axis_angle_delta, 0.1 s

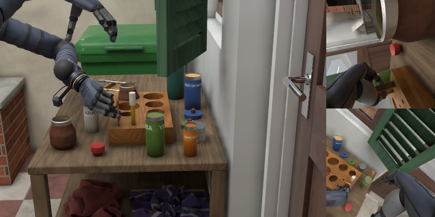R 495 -119 1082, 0 0 -100, 100 0 0, 96, tips 15 -12 123, 21 106 124, 4 106 125, -13 107 122, -28 104 102. L 544 -27 827, 85 4 -53, -5 100 -1, 5, tips 15 -33 125, 15 -61 126, 7 -45 64, -10 -42 58, -22 -41 52. Base. Camera 660 -1322 1321, 2 94 -35, 100 -3 -1

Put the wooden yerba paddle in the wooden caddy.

right position: 0.0 0.0 0.0; rotation: -0.28 -0.96 -0.05 0.1; thumb: 0.0 0.0 0.0
left position: 0.0 0.0 0.0; gripper: 0.6; thumb: 0.0 0.2 0.0; index: 0.0 -0.1 0.0; ring: 0.0 0.0 0.0; little: 0.0 0.0 0.0
base: 0.0 0.0 0.0
